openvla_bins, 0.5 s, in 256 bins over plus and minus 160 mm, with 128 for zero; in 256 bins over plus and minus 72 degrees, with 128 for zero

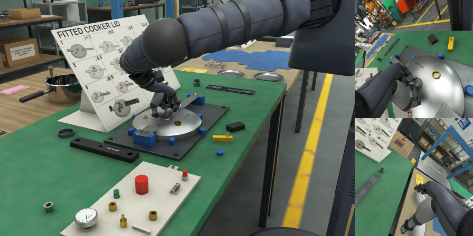R 377 -408 1455, 1 92 39, -82 -22 53, 96, tips 15 -12 123, 21 106 124, 4 106 125, -13 107 122, -28 104 102. L -39 -5 1051, 1 92 39, -76 26 -60, 13, tips 17 -27 106, 17 -66 107, 6 -44 74, -10 -40 66, -21 -40 59. Camera 457, -1 -92 -39

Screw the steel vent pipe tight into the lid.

128 128 128 128 128 128 255 128 128 128 128 128 128 128 128 128 128 128 128 128 128 128 127 128 125 127 59 98 35 128 128 128 128 128 128 128 128 128 128 128 128 128 128 128
